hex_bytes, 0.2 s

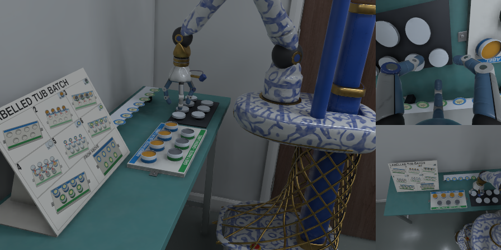R -5 505 1370, 0 100 -1, -80 0 -59, 66, tips 0 -41 146, 36 21 146, -35 20 147. Base. Camera 578, 2 40 92, 100 -6 0

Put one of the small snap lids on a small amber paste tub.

80D8028F7800800800889800800800800800800800800800800800800
